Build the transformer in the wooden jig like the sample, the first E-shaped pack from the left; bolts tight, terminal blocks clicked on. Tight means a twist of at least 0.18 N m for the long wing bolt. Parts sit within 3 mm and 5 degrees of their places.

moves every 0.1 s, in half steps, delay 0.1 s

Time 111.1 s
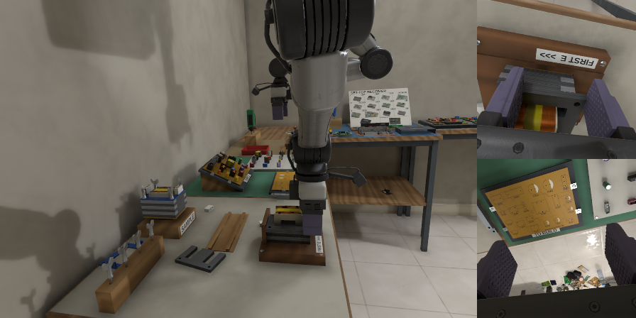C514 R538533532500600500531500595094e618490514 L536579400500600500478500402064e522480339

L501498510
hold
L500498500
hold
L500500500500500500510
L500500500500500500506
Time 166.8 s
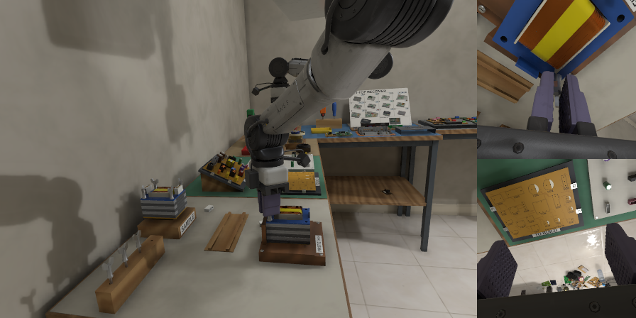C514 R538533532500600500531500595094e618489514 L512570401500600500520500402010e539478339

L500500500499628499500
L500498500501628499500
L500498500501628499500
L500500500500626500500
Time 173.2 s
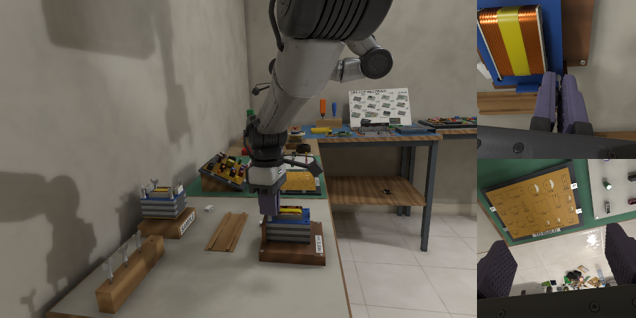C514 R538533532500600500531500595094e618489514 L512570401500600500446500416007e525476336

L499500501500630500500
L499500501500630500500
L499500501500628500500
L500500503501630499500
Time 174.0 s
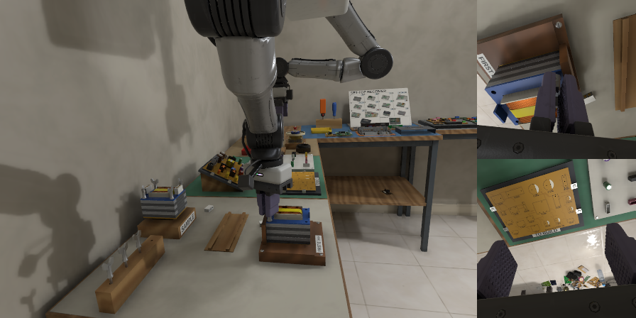C514 R538533532500600500531500595094e618489514 L512570401500600500431500572007e501474337

L501498501501630499500e446494518
L503498500500628500500
L503498500500626500500
L503498500500626500500
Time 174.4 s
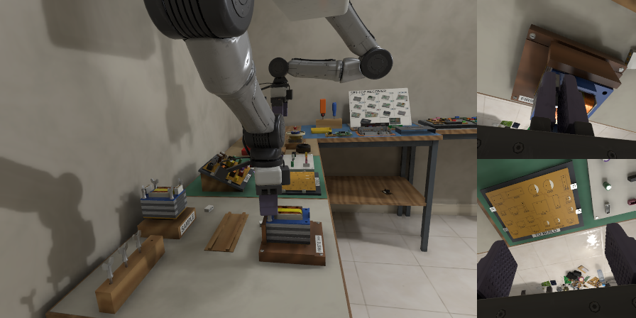C514 R538533532500600500531500595094e618490514 L512570401500600500514500599007e491473341

L503498500500628500500
L501498499500626500500
L501498499500626500500
L501498499500618500500e445494538
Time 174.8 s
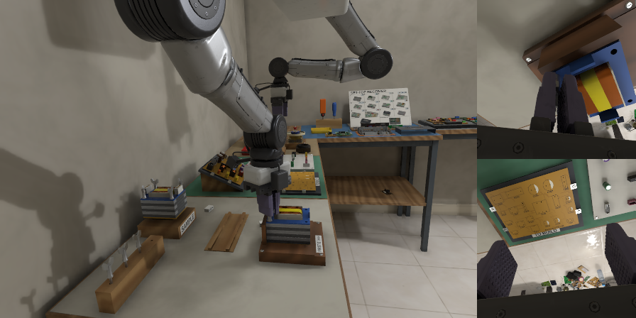C514 R538533533500600500531500595094e618490514 L512570402500600500586500551007e482472346

L500498497500578500500
L500498497
hold
hold
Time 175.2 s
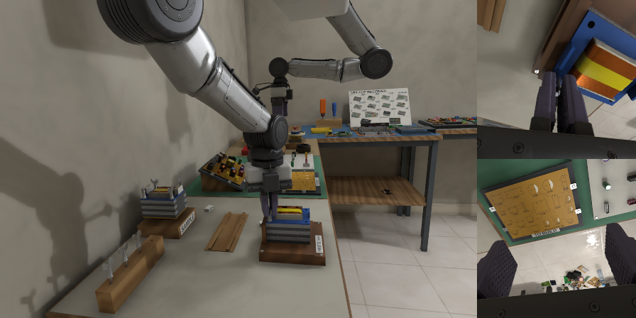C514 R538533533500600500531500595094e618489514 L512570402500600500600500507007e474472351

L500498497499450499529
L500498497499400499500
L500498497500372500500
L500498497500372500500
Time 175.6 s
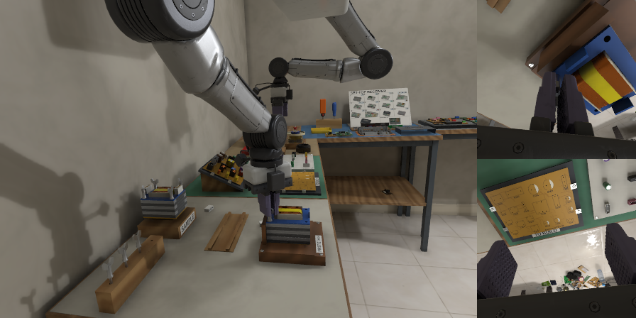C514 R538533532500600500531500595094e618489514 L512570402500600500592500539007e478472348

L500500497500372500500
L499500501500372500500
L500500500500372500500
L500500500500374500500
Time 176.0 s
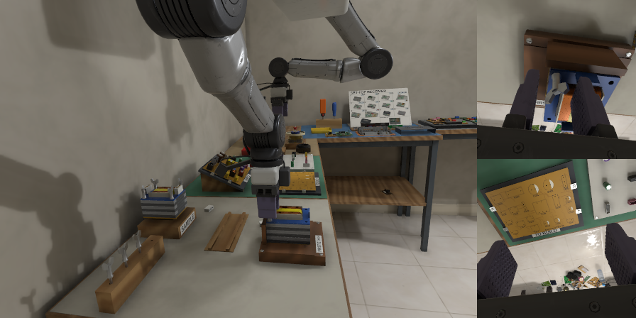C514 R538533532500600500531500595094e618489514 L512570401500600500515500599036e489473342

L500500500499374501500
L500500500499374501500
L501500501500374500500
L500500500500374500500
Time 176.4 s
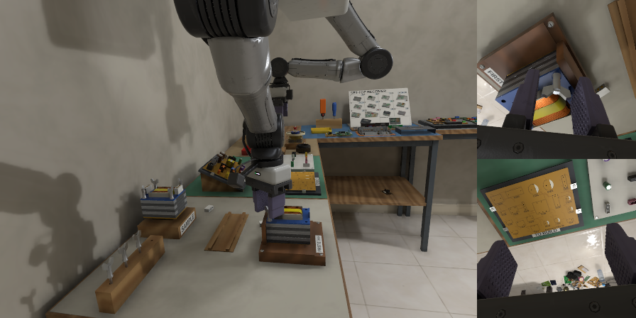C514 R538533532500600500531500595094e618489514 L512570401500600500432500573036e499474338

L500500500500374500500
L500500500500374500500e547504492
L500500500500374500500
L500500500500374500500
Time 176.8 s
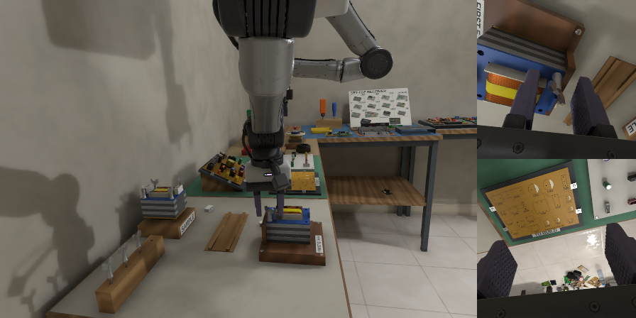C514 R538533532500600500531500595094e618489514 L512570401500600500400500493036e509475336

L501500501500374500500
L500500500500374500500
L500500500499374501500
L500500500499374501500e572510510
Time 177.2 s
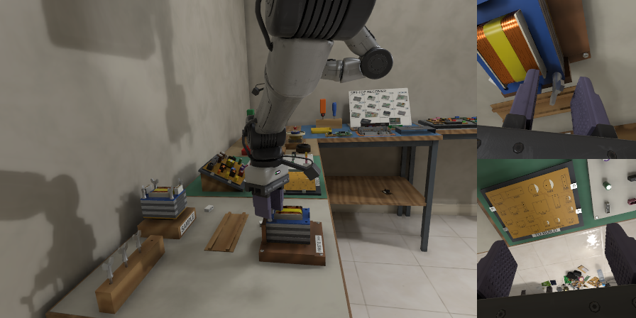C514 R538533532500600500531500595094e618489514 L512570401501600500444501417036e521476335

L501500501500374500500
L499500501500374500500
L500500500500374500500
L501500501499376501500
